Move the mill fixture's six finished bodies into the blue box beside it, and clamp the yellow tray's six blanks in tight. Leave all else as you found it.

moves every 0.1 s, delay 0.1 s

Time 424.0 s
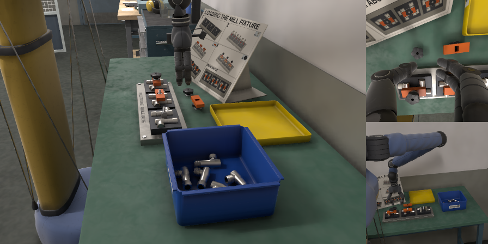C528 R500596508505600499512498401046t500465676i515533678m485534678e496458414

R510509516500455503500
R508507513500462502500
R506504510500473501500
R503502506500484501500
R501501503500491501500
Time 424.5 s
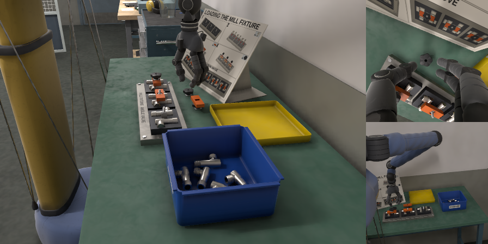C528 R504600514501600500570500428046t500465676i515533678m485534678e502457422

R500500502500496500500
hold
hold
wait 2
R498507502500501500500
R497516503499502500500
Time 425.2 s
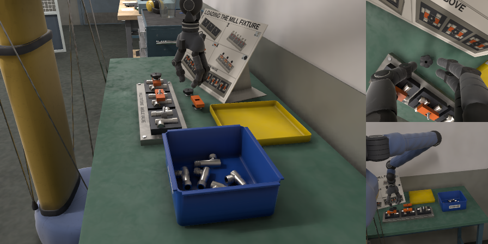C528 R505601515500600500573500432046t500465676i515533678m485534678e503457423

R497519502499502500500
R499517502
R499512501
R498507501t500504500i500496500m500496500
Rt500512500i500489500m500488500
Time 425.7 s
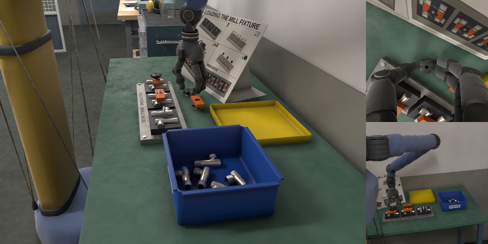C528 R504610516500600500572500431046t500465676i515533678m485534678e504464426

Rt500512500i500489500m500488500
Rt500503499i500498499m500497499
Rt500507497i500495498m500495498
Rt500515494i500489496m500489496
Rt500518493i500486496m500486495
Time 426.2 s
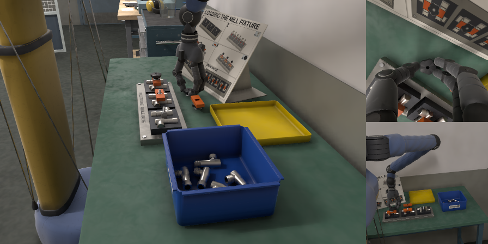C528 R504610515500600500572500431031t500472676i515526678m485526678e503464426

hold
Rt500517494i500485496m500485496
R499497501
R499490501
R498482499e498486493
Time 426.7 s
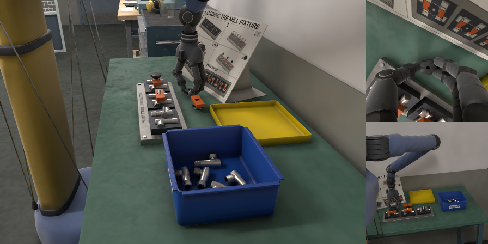C528 R504610515500600500572500431028t500474675i515525678m485525678e503464425

R492475491500499500500e492481484
R484472482500498500500e484480474
R478469473500497500500e475480465
R474468467500497500500e469477460
R471473462500497500500
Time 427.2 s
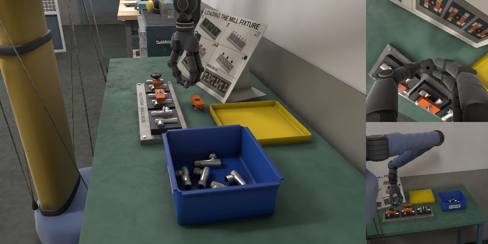C528 R499598508501600500574500432028t500474675i515525678m485525678e498455416

R469480460500496501500
R469489461499496501500
R472496465499497501500
R478499473499498501500e461505469
R485499482500498500500e464510475
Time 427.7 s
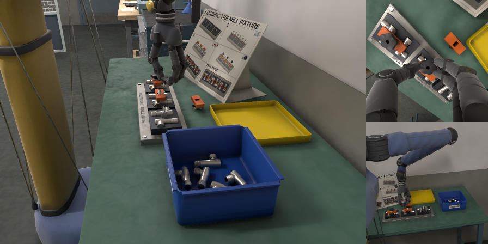C528 R484589488500600500578500437028t500474675i515525678m485525678e476449395

R491499490e475508483
R495499495e486503492
R498498499e493500497
Re495500498
hold
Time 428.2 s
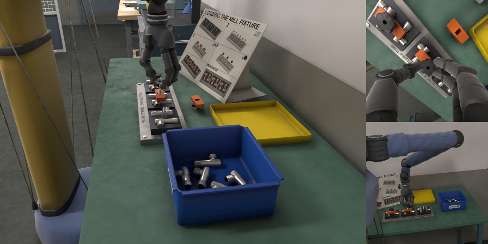C528 R479589482500600500579500439028t500474675i515525678m485525678e466451388

hold
hold
R499500501
R498502502
R498503502
R498503502
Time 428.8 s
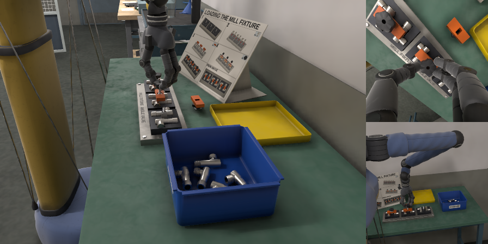C528 R479590482500600500579500439028t500474675i515525678m485525678e466452388

R499503502
R499504501
R499504501
R498504501
R499503501
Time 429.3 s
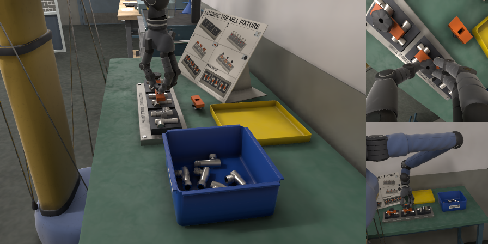C528 R479593482500600500579500439028t500474676i515525678m485525678e467454388

R499503501
R499503501
R499498501
hold
hold
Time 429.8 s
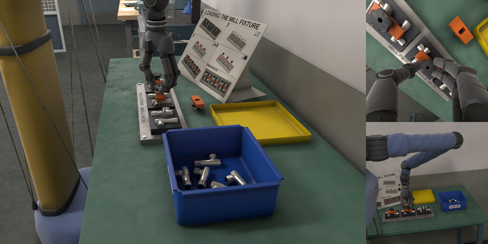C528 R479593482500600500579500439028t500473676i515524678m485524678e467454388

R499499501
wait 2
R499499500500508500500
R499499500499518500500
R499499501499530501500
R499499501500539501500e495502498
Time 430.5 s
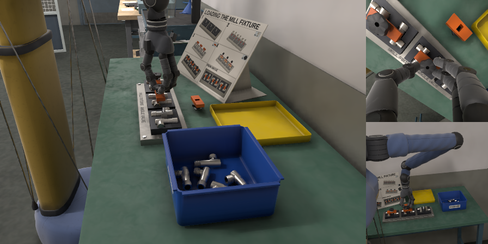C528 R479593482500600500571500430028t500473676i515524678m485524678e467455388

R499499500500545500500
R499499500500548500500e492503496
R498499500500549500500
R498499500500550500500e494501497
R498499500500550500500
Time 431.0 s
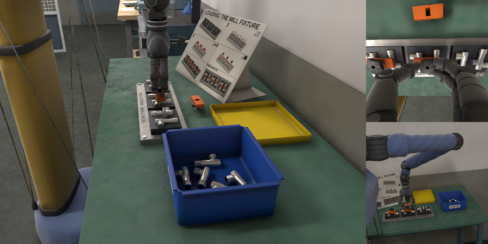C528 R479593482500600500499500400028t500473676i515524678m485524678e466456388

R498499501499550500500
R498499501499549501500e495504496
R498499501500549500500e495501498
R497499501500549500500
R497499501500550500500
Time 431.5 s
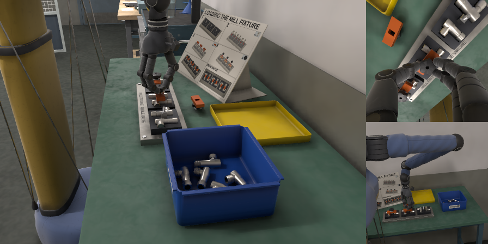C528 R479594482500600500421500439028t500473676i515524678m485524678e465457387

R497499501500550500500e494502497
R497499501500549500500
R498499501500549501500
R498499501500549501500
R497499502499549500500e498502499
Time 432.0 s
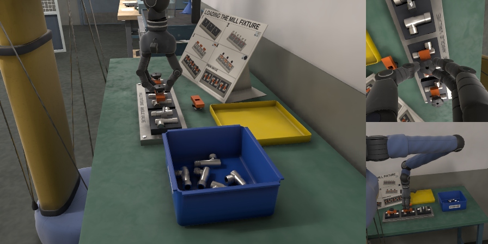C528 R479594482500600500403500525028t500473676i515523677m485523678e463459386

R498499502499550500500
R498499502500550501500
R498499502500549500500e494502496
R498499502500549500500
R498499502500549500500
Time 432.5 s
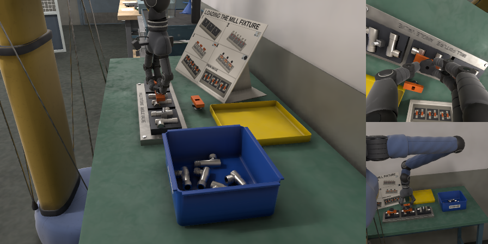C528 R479594482500600500460500591028t500473676i515523677m485523678e463460386

R498499502500549500500e495501497
R498499502500549500500
R499499502500550501500
R499499502500550501500e495502497
R499499502500549500500
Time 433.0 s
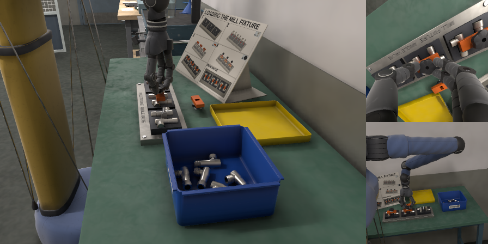C528 R479594482500600500547500588028t500473676i515523677m485523678e462462386

R499499502500549500500
R499499502500549500500e494502497
R499499501499547500500
R499499501499543500500
R499500501500535500500t500510497i500493498m500493498e494501497
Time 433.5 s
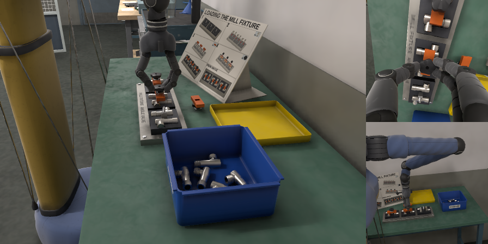C528 R479594482500600500598500519028t500473676i515524678m485523678e461463386

R499500501500525500500t500501500i500499500m500499500
R499499501500513500500t500499500i500501500m500501500
R500499500500500500500t500498500i500503500m500503500
R500499500500486500500t500497500i500504500m500503500
R500499500500472500500t500496500i500506500m500506500
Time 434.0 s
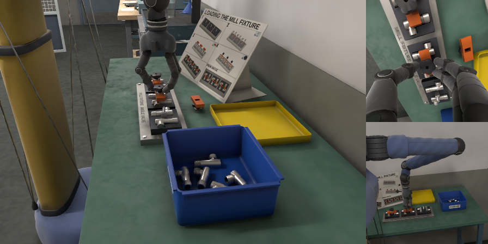C528 R479594482500600500598500483033t500470676i515525678m485525678e461463385

R500499501500462500500t500495500i500505500e498497498
R499498501500455500500t500497500m500504500
R499498501500452500500t500501500e499496499
R498499501500452500500t500501500i500501500
R499499501500452499500t500501500e498496498
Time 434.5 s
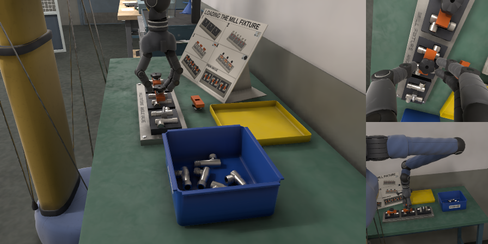C528 R479594482500600500587500549044t500465677i515531678m485532678e461462386

R499499501500452499500
R500498501500451500500
R499498502500451500500e499497500
R499499502500452500500
R499499501500452500500
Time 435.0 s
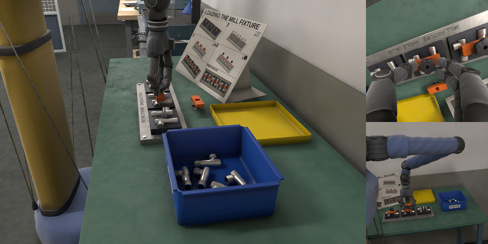C528 R479594482500600500516500599043t500466677i515532678m485532678e462461386

R499499501500452500500e498497498
R499498501500452500500
R499498501500451500500e499496499
R499499501500451500500
R499499501500452500500e498496497
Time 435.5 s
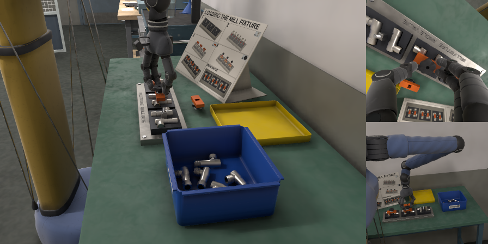C528 R479594482500600500434500575043t500466677i515532678m485532678e463460387

R499499501500452500500
R499498502501452499500e496496498
R498499502501452499500
R499499501500452500500
R499499501500451500500e499497499
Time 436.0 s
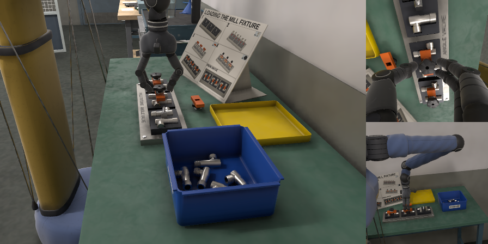C528 R479594482500600500400500496043t500466677i515532678m485532678e464458387

R500498501500451500500
R499498501500452499500
R498499501500452500500e497498497
R498499501500452500500
R499499501500452500500e499495497
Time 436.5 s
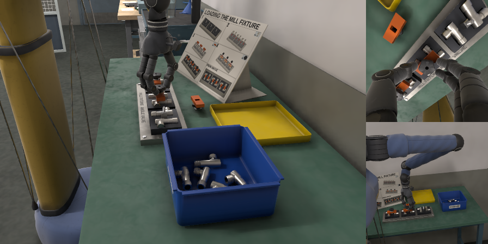C528 R479594482500600500441500420043t500466677i515532678m485532678e465457387

R499499501500453500500
R500498501500456500500
R499498501500462500500t500505500i500495500m500495500
R498499501501473500500t500508500i500493500m500493500
R498499501501483500500t500505499i500496499m500496499e487507493
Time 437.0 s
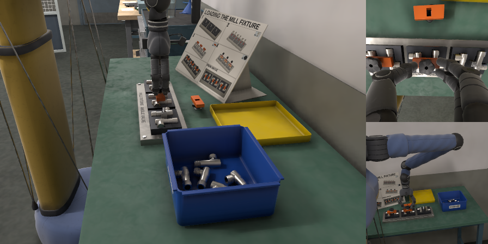C528 R479594482500600499518499402041t500467677i515531678m485531678e466456388

R499499501500492500500t500510497i500494498m500493498
Rt500517493i500490496m500489496
Rt500517494i500490497
Rt500519494i500489498m500488497
R499498499500502499500
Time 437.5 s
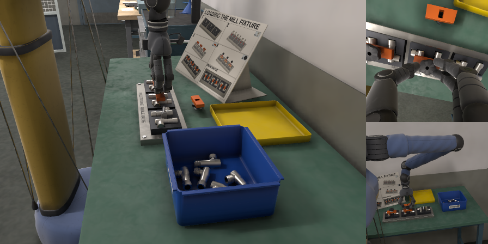C528 R479594482500600500533500406029t500472676i515524676m485524677e465458387

R499498499500510500500i500489497
R499498500500519500500
R499498500499530500500i500490497
R499498500499539500500
R499499500500546500500
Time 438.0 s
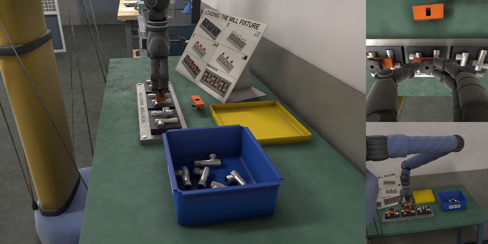C528 R479594482500600500502500400028t500472676i515523677m485523677e464459387

R499499500500550500500e493501496
R499498500499551500500
R499499500499551500500
R499499500500551500500e494501498
R499498500500551500500
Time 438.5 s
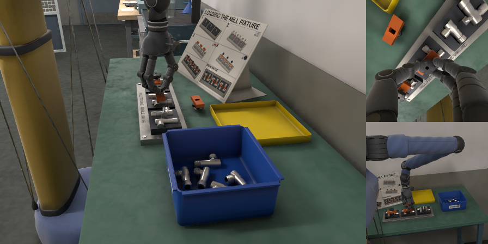C528 R479594482500600500423500436028t500472676i515523677m485523677e463461386

R499499500499551500500
R499499500499551500500
R499499501500551500500e495501498
R499499501500552500500
R499498501500551500500
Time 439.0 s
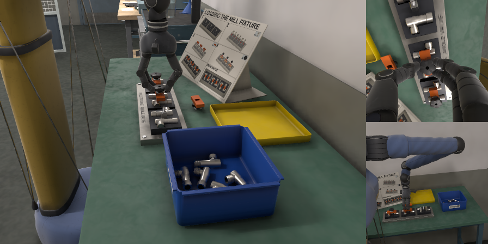C528 R479594482500600500402500522028t500473676i515523677m485524677e462462386

R499499501499550500500
R499499501499550500500e497501498
R499499501500550500500
R499499501500550500500
R499499501500550500500e495501498
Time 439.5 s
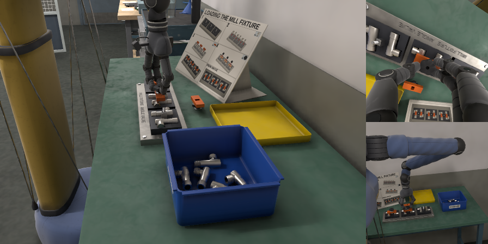C528 R479594482500600500458500591028t500473676i515524677m485524677e461463385

R500499501499550500500
R500499501499550500500
R500499501500550500500e495500498
R500499501500550500500
R500499501500550500500
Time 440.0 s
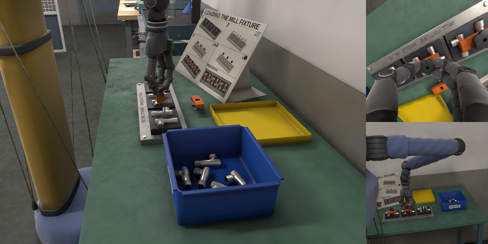C528 R479594482500600500547500588028t500473676i515524677m485524677e460464385

R500499501499550500500
R500499501499550500500e496502497
R501499501500550500500
R501499500500545500500
R501499500500539500500t500514495i500491497m500490497e495499497
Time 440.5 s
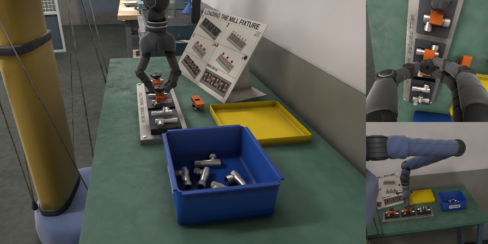C528 R479594482500600500598500518028t500473676i515524677m485524677e459466385

R501499500499529500500t500505498i500496499m500496499
R501499500499519500500t500499500i500501500m500501500
R500499500500506500500t500499500i500502500m500502500
R499499500500493500500t500498500i500504500m500504500
R499499501500479500500t500498500i500505500m500505500
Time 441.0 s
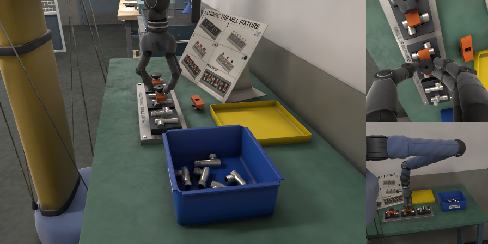C528 R479594482500600500598500482033t500469677i515525677m485525677e459466385

R499499501500467500500t500497500i500506501m500506501
R499498501500458500500t500497500e498496498
R499498501500453500500t500499500
R499498502500451499500e498496498
R499499501500451499500i500501500m500501500
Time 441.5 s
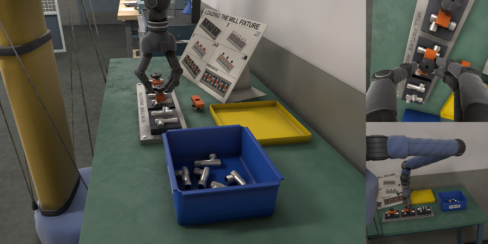C528 R479594482500600500587500549043t500466677i515531678m485531678e459465385

R499499501500451500500
R499499501500451500500e499496499
R499499502500451500500
R499498501500451500500
R499498501500451500500e498497499
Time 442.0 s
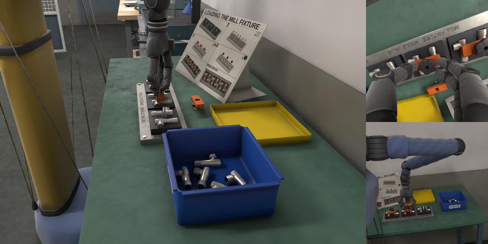C528 R479594482500600500516500599043t500466677i515532678m485532678e461464385

R499498501500451500500
R499499501500451500500
R498499501500451500500e498497498
R499499501500451499500
R499499501500451499500
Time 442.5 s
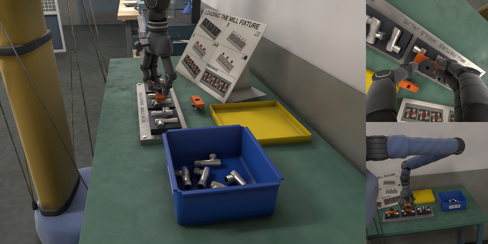C528 R479594482500600500432500573043t500466677i515532678m485532678e461463386

R499499501500451500500e498497498
R499498501500451500500
R500498501500450500500e498495497
R499499501500451500500
R499499502500451500500
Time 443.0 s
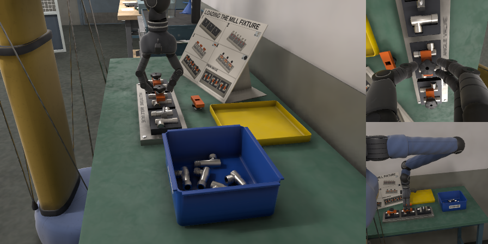C528 R479594481500600500400500492043t500466677i515532678m485532678e462462386

R498499502500451500500e498497497
R499498501501451500500
R499498501501451500500e497495498
R499499501500451500500
R499499501500451499500
